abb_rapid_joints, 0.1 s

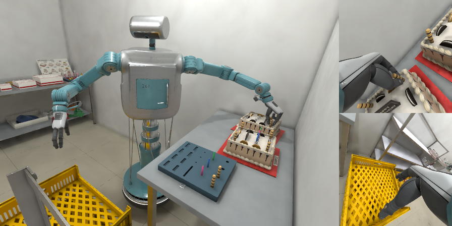R joints -37 45 36 123 54 -57 2, 325 -465 34, 0 0 -100, 100 0 0, 96, tips 15 -12 123, 21 106 124, 4 106 125. L joints 128 107 -130 80 73 -43 16, 345 718 85, 0 0 -100, -82 -57 0, 2, tips 16 -34 124, 17 -57 126, 6 -45 63. Torso joints 316. Base. Camera 1135 -107 506, -90 20 -38, 19 98 5
T_ROB_R: MoveAbsJ [-36.6,44.9,36.3,122.9,54.0,-57.0,2.2], vmax, fine, tool0;
T_ROB_R: g_MoveTo 96.0;
T_ROB_R: Set_thumb [15.0,-12.0,123.1];
T_ROB_R: Set_index [21.2,105.6,124.3];
T_ROB_R: Set_middle [4.0,106.3,125.3];
T_ROB_L: MoveAbsJ [128.0,107.4,-129.7,79.7,73.2,-42.8,16.0], vmax, fine, tool0;
T_ROB_L: g_MoveTo 1.9;
T_ROB_L: Set_thumb [15.8,-34.3,124.3];
T_ROB_L: Set_index [16.6,-57.5,126.1];
T_ROB_L: Set_middle [6.5,-44.8,62.8];
Set_torso [315.6];
Set_base [0.0,0.0,0.0];

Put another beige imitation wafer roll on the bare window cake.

T_ROB_L: MoveAbsJ [127.9,107.4,-129.6,79.9,72.6,-42.9,17.0], vmax, fine, tool0;
T_ROB_L: g_MoveTo 3.1;
T_ROB_L: Set_thumb [15.8,-32.3,124.3];
T_ROB_L: Set_index [16.2,-58.2,126.0];
T_ROB_L: Set_middle [6.4,-43.4,62.8];
